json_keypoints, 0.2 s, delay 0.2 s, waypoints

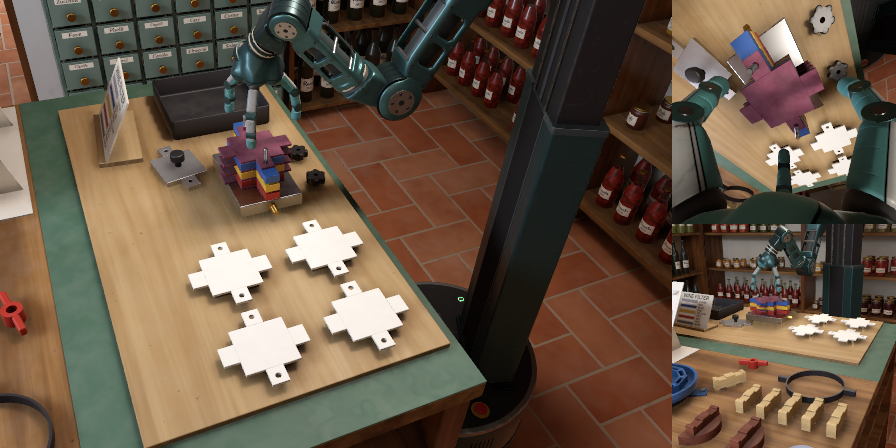R 487 75 168, 0 0 -100, -82 57 0, 134, tips 0 -76 153, 65 37 153, -65 38 153. Base. Camera 363 1169 856, -3 -76 -65, -100 -1 6
{"arm": {"points": [486.8, 75.2, 288.1, 550.0, 31.4, 168.0, 423.8, 119.6, 168.1], "thumb": [0.0, -75.9, 152.8], "index": [64.9, 37.5, 153.1], "middle": [-65.1, 37.6, 152.7]}, "base": [0.0, 0.0, 0.000]}

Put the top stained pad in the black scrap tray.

{"arm": {"points": [486.5, 76.0, 266.0, 549.6, 32.2, 145.8, 423.2, 120.4, 146.2], "thumb": [0.0, -75.0, 152.8], "index": [65.5, 37.3, 153.0], "middle": [-65.7, 37.4, 152.6]}}
